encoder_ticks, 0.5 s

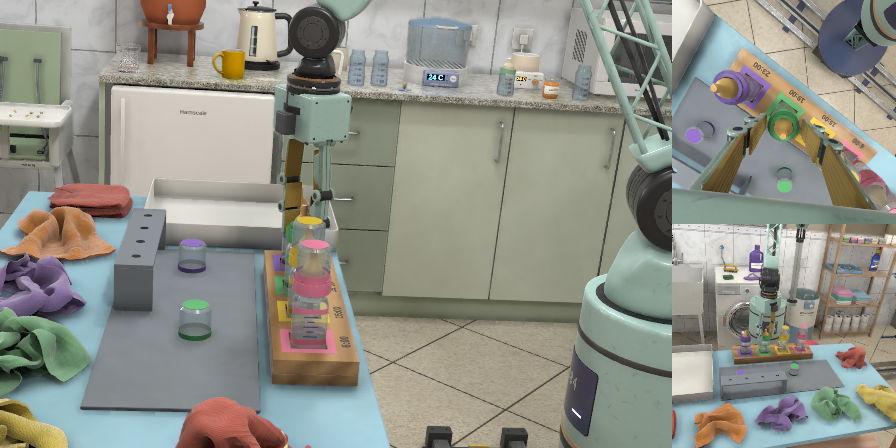R joints 13 24 121 0 35 137, 624 -136 157, 0 0 -100, -50 87 0, 69. Torso joints 29. Base. Camera 732 1453 683, -10 -95 -31, -99 8 8
2195,2318,3428,2047,2446,3610,69,29,0,0,2048

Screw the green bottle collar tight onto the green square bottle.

2195,2318,3428,2048,2445,3084,69,29,0,0,2048
